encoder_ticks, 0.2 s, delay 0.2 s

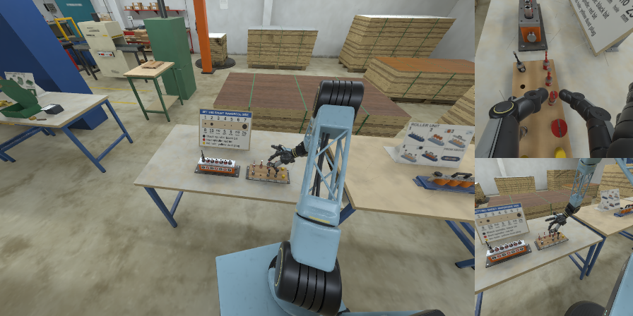R joints 28 49 -6 104 -110 -55 120, 721 -188 108, 40 60 -69, 86 -51 5, 18, tips 0 -22 176, 30 125 157, 0 19 178, -30 124 157. Torso joints 604. Camera 20 187 908, 69 -14 -71, -20 -98 0
2369,2607,1981,3227,799,1421,3414,18,0,-22,176,30,125,157,0,19,178,-30,124,157,604

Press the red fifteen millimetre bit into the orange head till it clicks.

2370,2611,1981,3226,802,1422,3411,0,0,-19,176,30,125,157,0,15,178,-30,124,157,604
